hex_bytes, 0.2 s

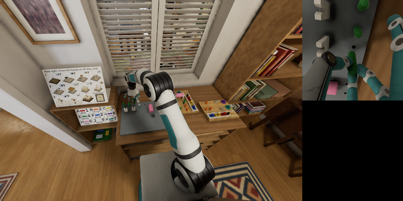R -144 698 625, 0 100 0, 59 0 81, 10, tips 0 -14 145, 90 -29 145, 7 10 146, -8 11 146, -89 -29 145. Base. Head -8 48. Camera 809, 1 75 66, 100 -2 0

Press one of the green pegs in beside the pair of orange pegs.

6F58A86337F78037B1D40800800800800800800800800800800800800800800800800800800800800
